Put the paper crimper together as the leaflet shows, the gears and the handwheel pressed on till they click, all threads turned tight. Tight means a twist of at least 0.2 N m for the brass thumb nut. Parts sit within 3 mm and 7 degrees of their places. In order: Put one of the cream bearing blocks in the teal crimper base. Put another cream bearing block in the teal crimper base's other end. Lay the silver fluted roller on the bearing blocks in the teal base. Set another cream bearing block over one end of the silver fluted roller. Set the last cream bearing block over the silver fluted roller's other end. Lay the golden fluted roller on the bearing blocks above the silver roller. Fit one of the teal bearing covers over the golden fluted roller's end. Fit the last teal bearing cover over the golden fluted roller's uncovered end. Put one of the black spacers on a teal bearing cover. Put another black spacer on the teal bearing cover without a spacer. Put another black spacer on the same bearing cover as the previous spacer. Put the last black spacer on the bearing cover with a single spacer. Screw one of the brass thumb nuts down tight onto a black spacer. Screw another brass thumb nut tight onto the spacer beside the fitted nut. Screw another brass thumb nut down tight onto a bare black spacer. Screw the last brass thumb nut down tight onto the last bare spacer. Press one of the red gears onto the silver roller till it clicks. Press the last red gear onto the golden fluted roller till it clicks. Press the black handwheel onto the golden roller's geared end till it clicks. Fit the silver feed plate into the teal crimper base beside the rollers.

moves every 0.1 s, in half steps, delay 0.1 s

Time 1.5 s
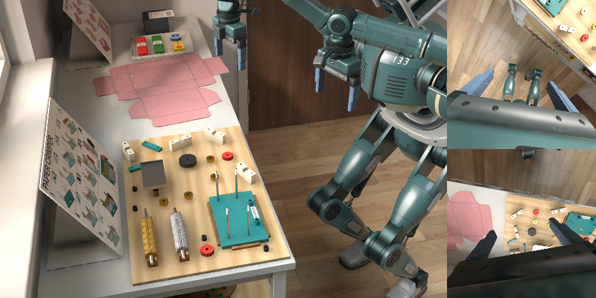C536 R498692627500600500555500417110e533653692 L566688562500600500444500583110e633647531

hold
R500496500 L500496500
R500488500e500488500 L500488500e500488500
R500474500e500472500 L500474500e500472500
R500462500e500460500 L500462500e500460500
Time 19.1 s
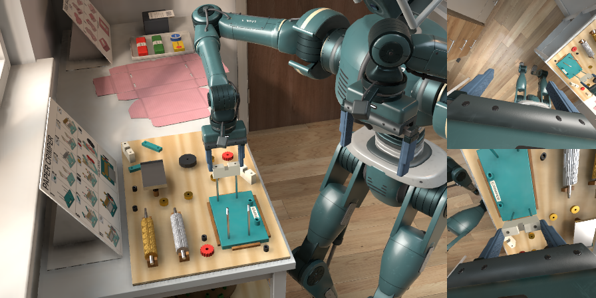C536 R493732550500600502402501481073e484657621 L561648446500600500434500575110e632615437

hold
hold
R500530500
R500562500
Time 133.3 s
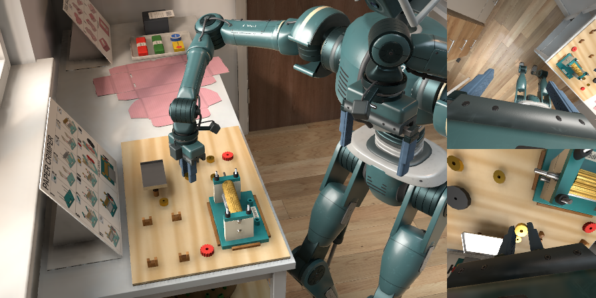C536 R468741555499600499565500424024e486665625 L561648446500600500434500575110e632615437

R579430470502432500500
R583466467500440498500e490492483
R562498475500460498500e490498481
R535514486500478498500e492502485
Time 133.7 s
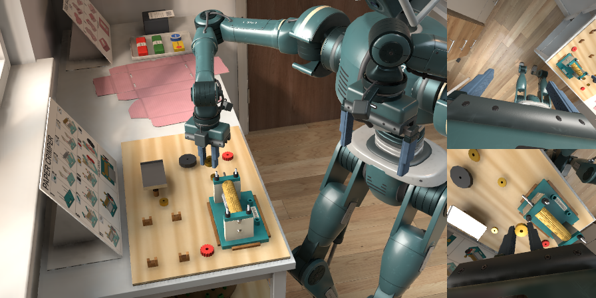C536 R482728550499600500591501458024e486662624 L561648446500600500434500575110e632615437

R514516495
R504506498500498500500
R500500500
hold
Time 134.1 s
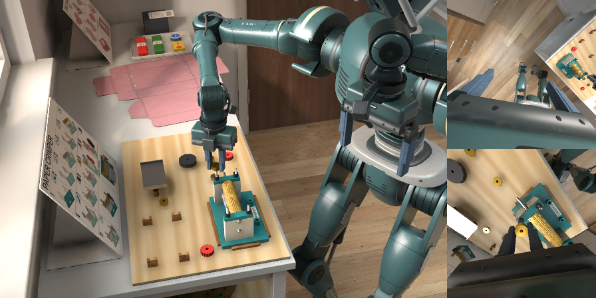C536 R487731548500600499595500468024e484662622 L561648446500600500434500575110e632615437

hold
R500504500
R500508502
R500512502
R500512500
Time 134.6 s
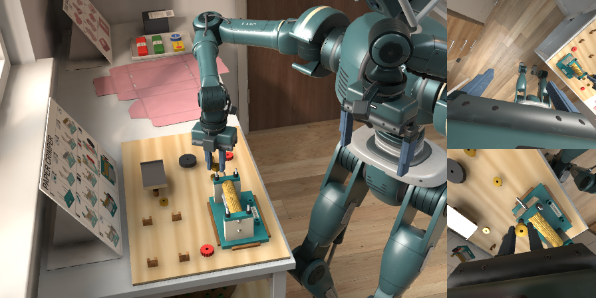C536 R487731548500600500595500468024e485663622 L561648446500600500434500575110e632615437

R500512500
R500510500
R500510500
R500510500
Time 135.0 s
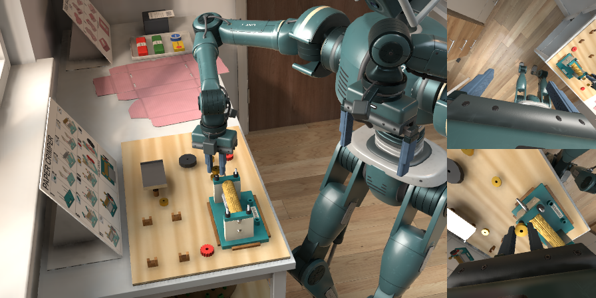C536 R487734548500600500595500468024e484663622 L561648446500600500434500575110e632615437

R500508500
hold
hold
R500500500500544500500
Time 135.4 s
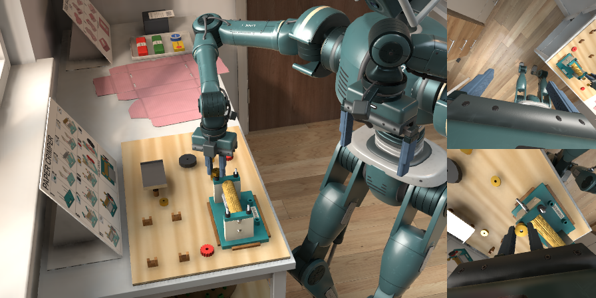C536 R487735548500600499595500468024e484664622 L561648446500600500434500575110e632615437

R500500500500588500500
R500500500500608500500
R500500500500610500500
R500500500500608500500e498496498
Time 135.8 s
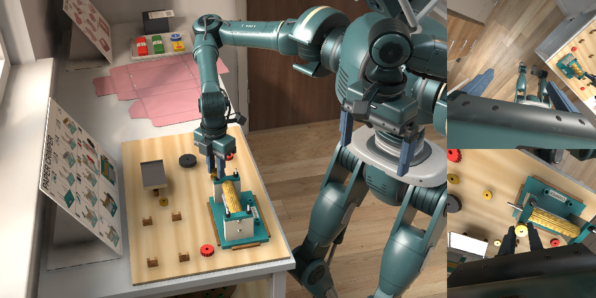C536 R487735548499600500574500433024e485665622 L561648446500600500434500575110e632615437

R500500500500608500500
R500500500500610500500
R500500500500612500500
R500500500500610500500
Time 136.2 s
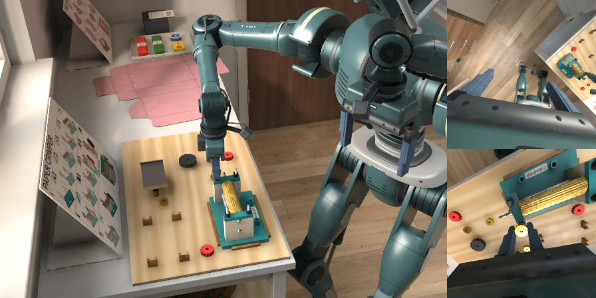C536 R487735548499600500494500400024e484665621 L561648446500600500434500575110e632615437

R500500500500610500500
R500500500500608500500
R500500500500610500500
R500500500500610500500e500498500
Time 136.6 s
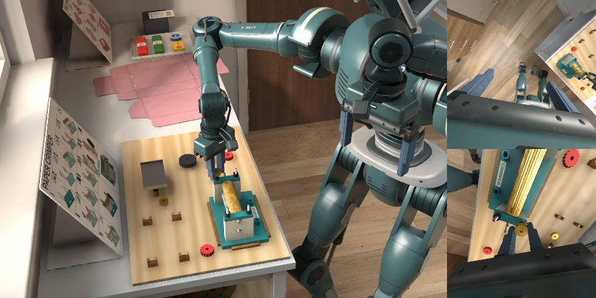C536 R487735548499600501424500435024e484666621 L561648446500600500434500575110e632615437

R500500500500610500500
R500500500500610500500
R500500500500610500500
R500500500500610500500
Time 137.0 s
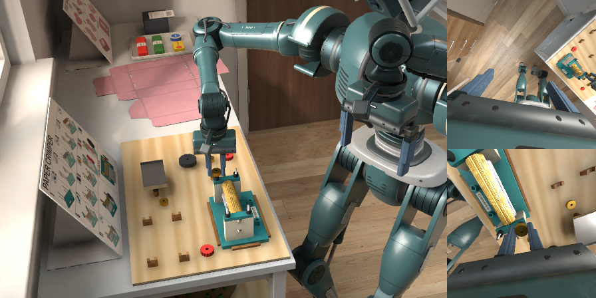C536 R487736548500600501400500509024e485666621 L561648446500600500434500575110e632615437

R500500500500610500500
R500500500500610500500e500498502
R500500500500610500500
R500500500500610500500
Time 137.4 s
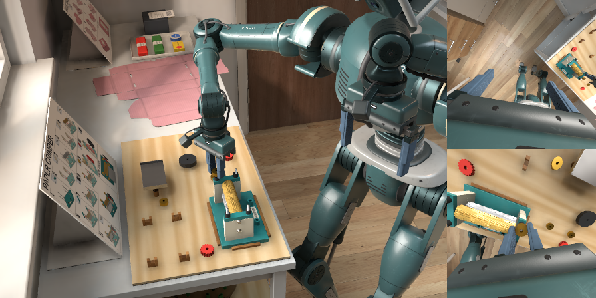C536 R487736548501600501429500571024e485667622 L561648446500600500434500575110e632615437

R500500500500610500500
R500500500500610500500
R500500500500608500500
R500500500500610500500
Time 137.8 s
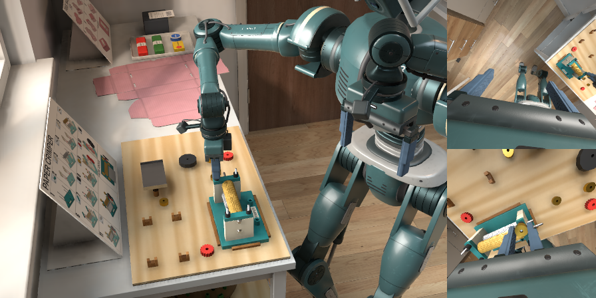C536 R487736548501600500511500599024e485668622 L561648446500600500434500575110e632615437

R500500500500610500500e500498500
R500500500500610500500
R500500500500604500500
R500500500500566500500
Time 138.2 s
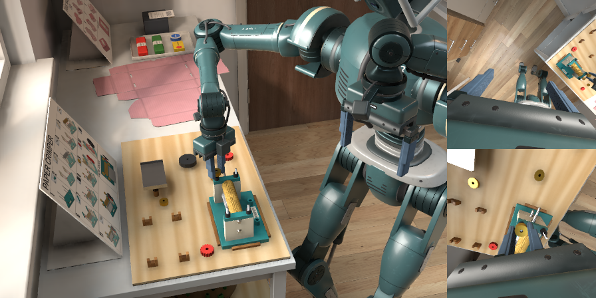C536 R487736548501600500579500561024e485668622 L561648446500600500434500575110e632615437

hold
R500500500500504500500
hold
hold
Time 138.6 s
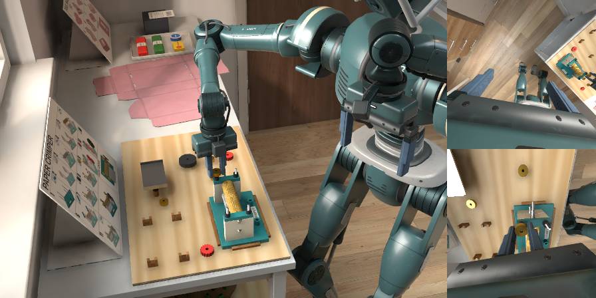C536 R487736548501600499593500536024e485669622 L561648446500600500434500575110e632615437

R500500500500500500510
R500500500500500500508
hold
hold
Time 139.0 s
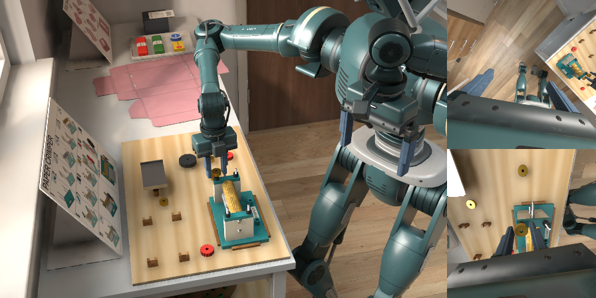C536 R487736548501600500593500536032e485669622 L561648446500600500434500575110e632615437

R500500500500492502500
R500500500500454500500
R502500500500414500500
R502500500500392500500
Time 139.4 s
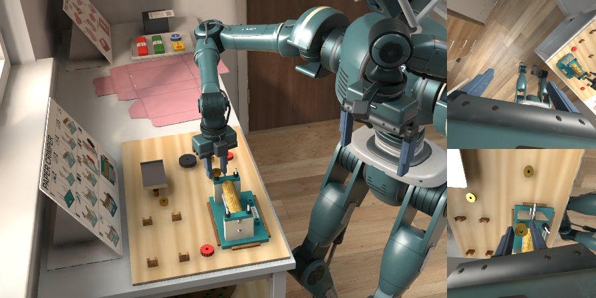C536 R487736548501600500584500555032e485669622 L561648446500600500434500575110e632615437

R502500500500386500500e498492496
R500500500500386500500
R500500500500386500500
R500500502500388500500
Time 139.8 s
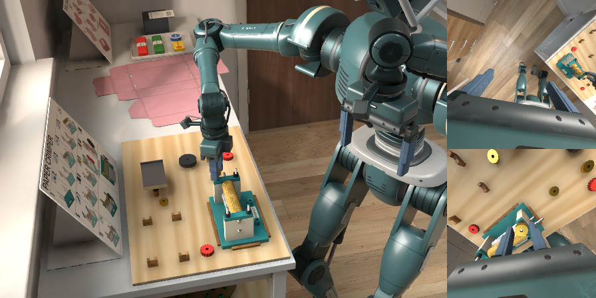C536 R487736548501600500517500599032e485668622 L561648446500600500434500575110e632615437

R500500502500388500500
R500500502500386500500
R500500500500386500500e498494498
R498500500500388500500
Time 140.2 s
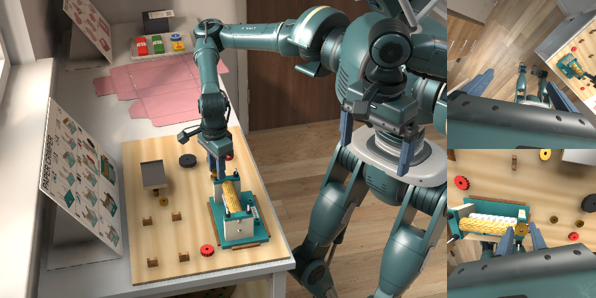C536 R487736548501600501439500579032e485668622 L561648446500600500434500575110e632615437

R498500500500388500500
R498500502500388500500
R500500502500386500500e498490500
R500500500500388500500
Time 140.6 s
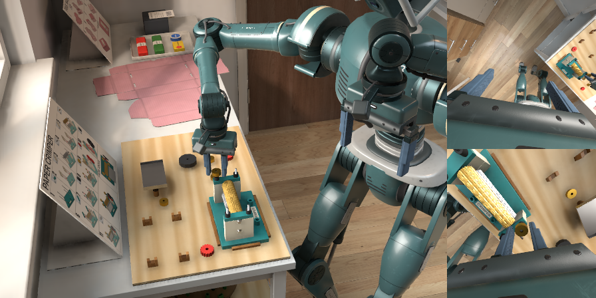C536 R487736548500600501400500509032e485667621 L561648446500600500434500575110e632615437

R498500500500388500500
R498500500500386500500
R498500500500386500500
R500500498500386500500
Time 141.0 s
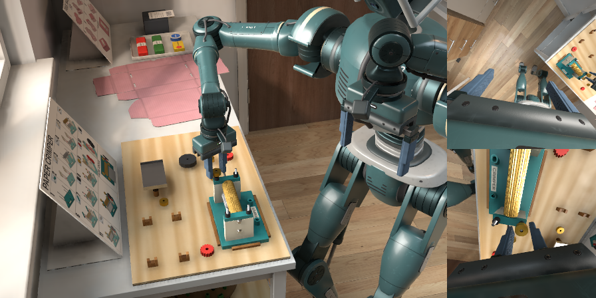C536 R487736548499600501426500433032e485666621 L561648446500600500434500575110e632615437

R500500498500388500500
R500500500500388500500e500494498
R500500500500386500500
R500500498500388500500
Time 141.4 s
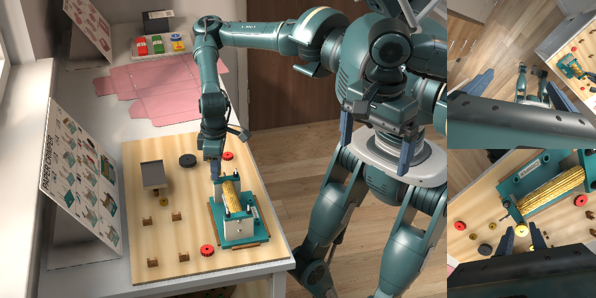C536 R487736548499600500498500400032e485665622 L561648446500600500434500575110e632615437

R500500498502388500500
R500500498502388500500
R500500500500386500500e500494498
R500500500500386500500
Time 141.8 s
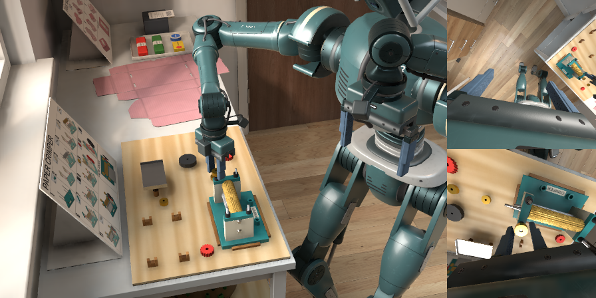C536 R487736548499600500572501431032e484665621 L561648446500600500434500575110e632615437

R500500500500396500500
R502500500500434500500
R502500500500474500500
hold
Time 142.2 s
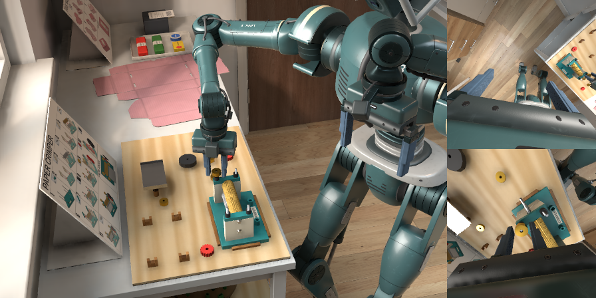C536 R487736548500600500599500484032e484664621 L561648446500600500434500575110e632614437

hold
R500500500500502500481
hold
hold
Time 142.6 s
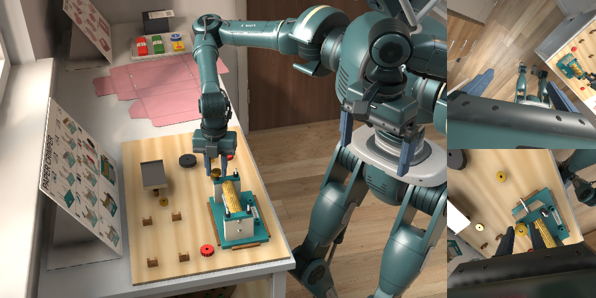C536 R487736548500600500599500484026e484664621 L561648446500600500434500575110e632614437

R500500500
R500500500500508500500
R500500500500546500500
R498500500500586500500e498496500
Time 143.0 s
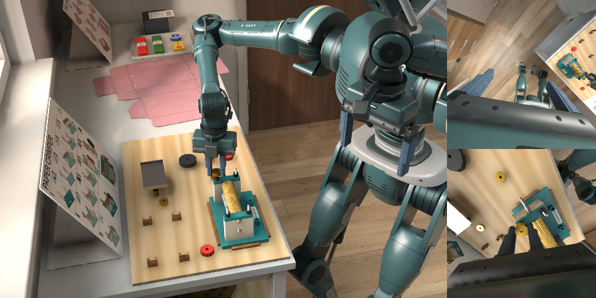C536 R487736548500600500598500478024e484664621 L561648446500600500434500575110e632614437

R498500500500608500500
R498500500500612500500
R500500500500614500500
R500500500500614500500
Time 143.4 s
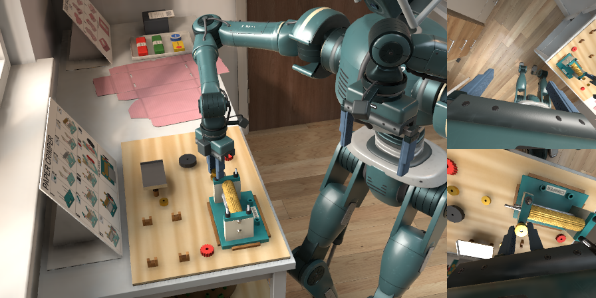C536 R487736548499600500555501417024e484664621 L561648446500600500434500575110e632615437

R500500502500616500500
R500500502500614500500
R500500502500612500500e500496500
R500500502500612500500
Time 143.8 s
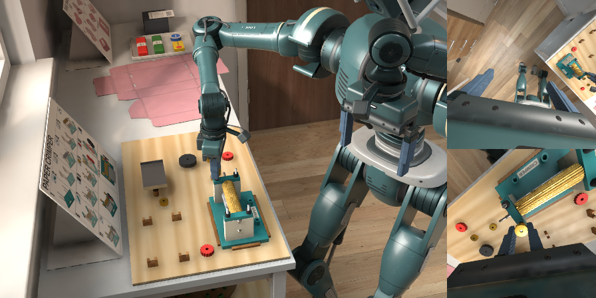C536 R486736548499600501475501403024e484666621 L561648446500600500434500575110e632615437

R500500502500612500500
R500500502500614500500
R500500502500612500500
R502500500500614500500
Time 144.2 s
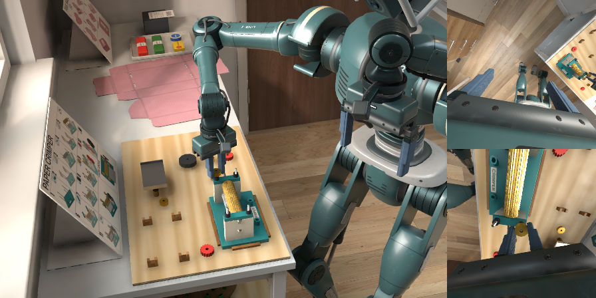C536 R487736548500600501412501452024e485666621 L561648446500600500434500575110e632615437

R502500500500614500500
R502500500500614500500
R502500500500614500500e500498500
R502500500500614500500
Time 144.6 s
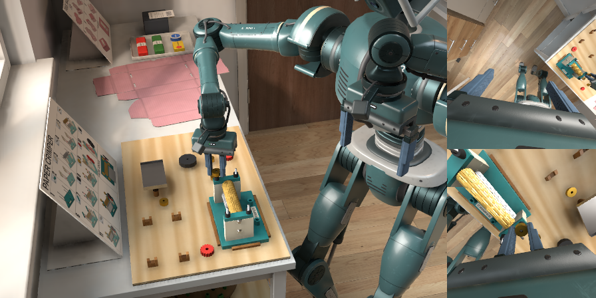C536 R487736548501600501406500533024e485667622 L561648446500600500434500575110e632615437

R502500500500612500500
R502500500500614500500
R502500500500614500500
R502500500500612500500
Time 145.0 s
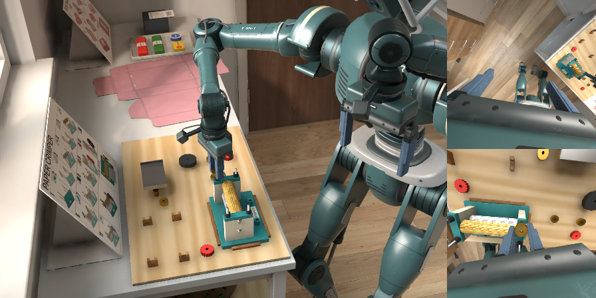C536 R487736548501600500460500592024e485667622 L561648446500600500434500575110e632615437

R500500500500612500500e500498500
R500500498500614500500
R500500498500614500500
R500500498500614500500
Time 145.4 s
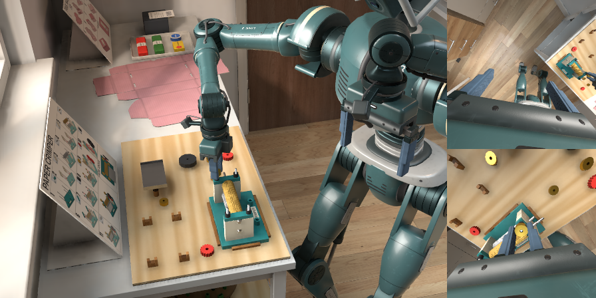C536 R487736548500600500540500592024e485668622 L561648446500600500434500575110e632615437

R500500500500614500500
R500500500500606500500
R500500500500568500500
R500500500500526500500
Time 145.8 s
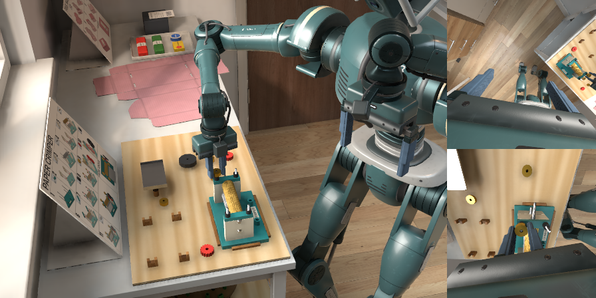C536 R487736548500600500593500538024e485669622 L561648446500600500434500575110e632615437

hold
hold
R500500500500500500510
R500500500500500500508
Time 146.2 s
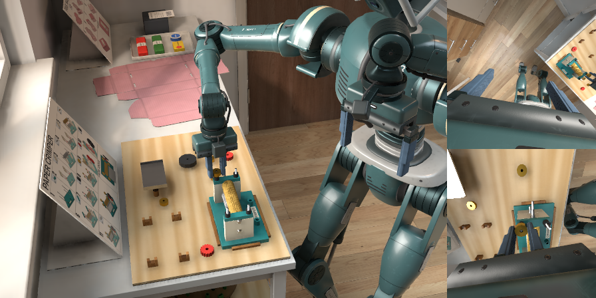C536 R487736548500600500594500533024e486669622 L561648446500600500434500575110e632615437

hold
hold
R500500500500492500500
R500500500500454500500e498492498
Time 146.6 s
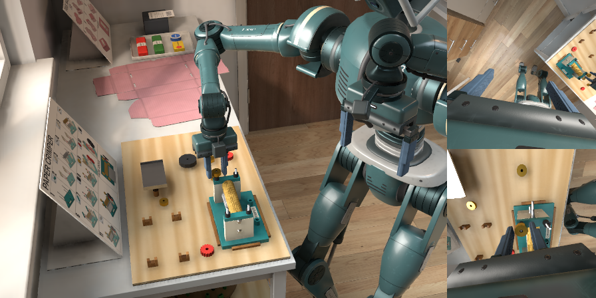C536 R487736548500600500594500534032e486669622 L561648446500600500434500575110e632615437

R500500500500412500500
R500500500500392500500
R502500502500388500500
R502500502500386500500
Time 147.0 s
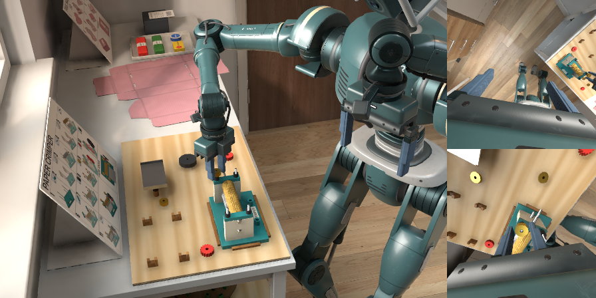C536 R487736548500600500557500582032e485668622 L561648446500600500434500575110e632615437

R500500502500386500500
R500500500500388500500e498494496
R500500500500388500500
R500500500500386500500
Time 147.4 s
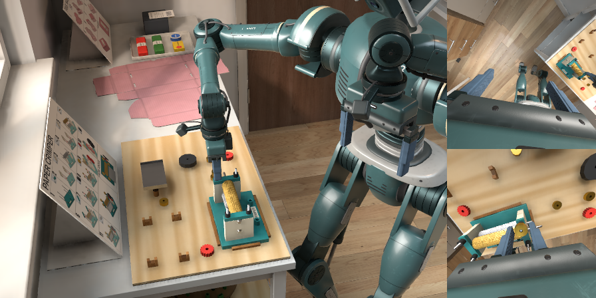C536 R487736548501600500479500598032e485668622 L561648446500600500434500575110e632615437

R500500502500386500500
R498500502500386500500
R498500500500388500500e498492498
R498500500500388500500
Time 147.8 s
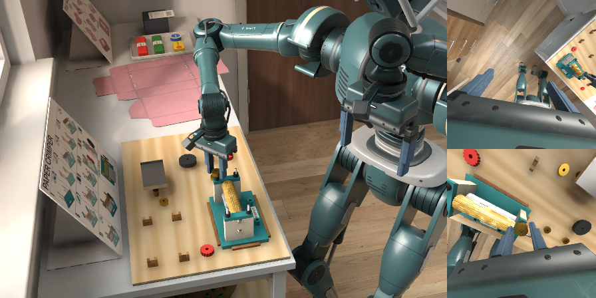C536 R487736548501600501414500550032e485668622 L561648446500600500434500575110e632615437

R500500500500388500500
R500500500500386500500
R498500500500386500500
R498500500500386500500e498490500
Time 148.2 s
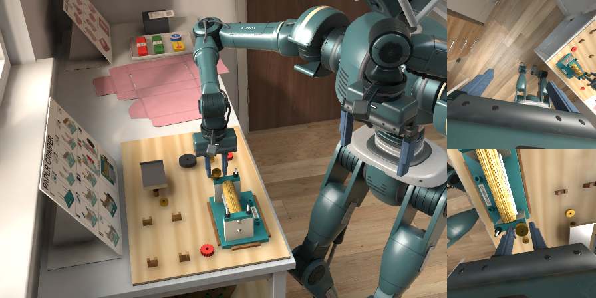C536 R487736548500600501404500472032e485667621 L561648446500600500434500575110e632615437

R498500500500386500500
R500498498500388500500
R500500498500386500500
R500500498500386500500
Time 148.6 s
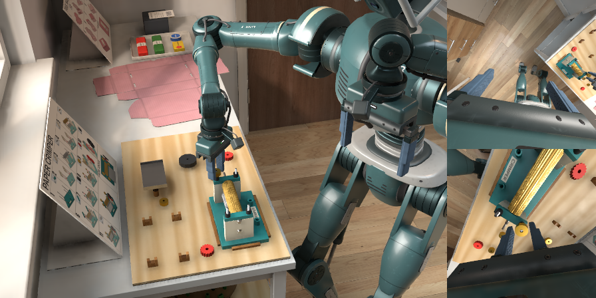C536 R487736548499600501456500410032e484665621 L561648446500600500434500575110e632615437

R500500500500388500500
R500500500500388500500
R500500500500388500500e500494498
R500500500500388500500
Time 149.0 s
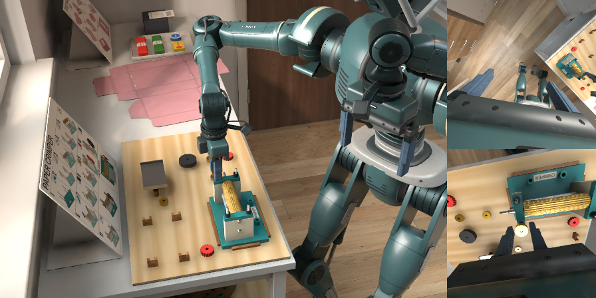C536 R487736548499600500536500407032e485665622 L561648446500600500434500575110e632615437

R500500498500388500500
R500500498500388500500
R502500498500394500500
R502500500500432500500
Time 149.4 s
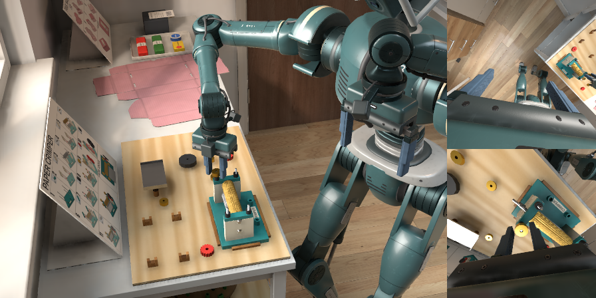C536 R487736548500600499588500453032e484664621 L561648446500600500434500575110e632615437

hold
R500500500
hold
R500500500500500500481
hold
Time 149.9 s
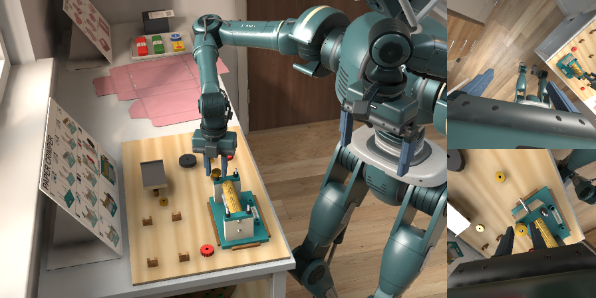C536 R487736548500600499598500482032e484664621 L561648446500600500434500575110e632615437

hold
R500500500
R500500500500508500500
R500500500500546500500e498492496
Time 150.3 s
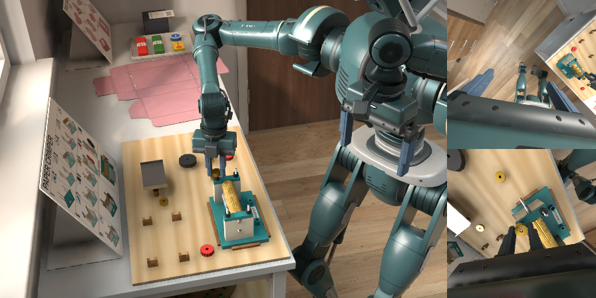C536 R487736548500600499598500482024e484664621 L561648446500600500434500575110e632615437

R500500500500586500500
R500500500500606500500
R500500502500612500500
R500500502500614500500
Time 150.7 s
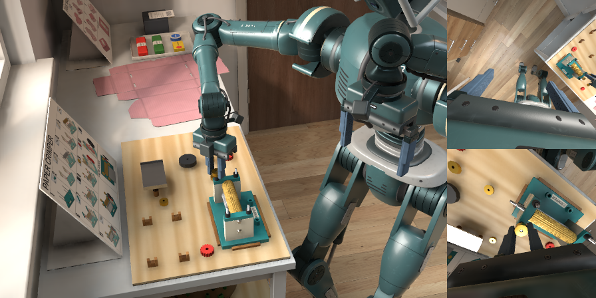C536 R487736548499600500576500435024e484664621 L561648446500600500434500575110e632615437

R500500502500614500500
R500500502500614500500
R500500502500612500500
R500500502500612500500e500500498
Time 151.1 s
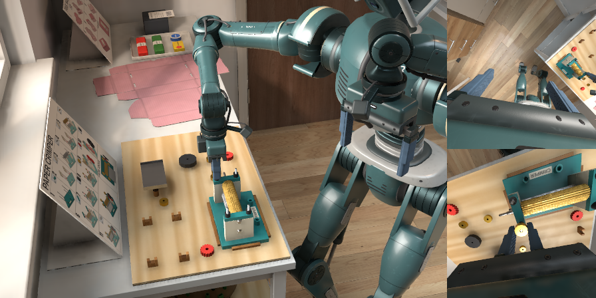C536 R486736548499600500504500400024e484665621 L561648446500600500434500575110e632615437

R500500502500612500500
R502500502500614500500
R502500502500612500500
R502500500500614500500
